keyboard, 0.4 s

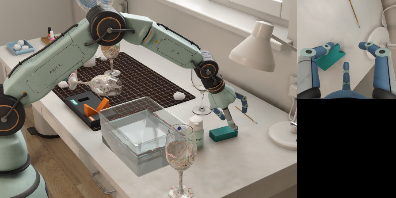R 269 815 1407, 44 88 19, 75 -25 -61, 71, tips 0 -44 146, 38 22 147, -38 21 147. Base. Camera 878, -1 46 89, 100 3 0

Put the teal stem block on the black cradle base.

> d2 f23 s2 e1 x1
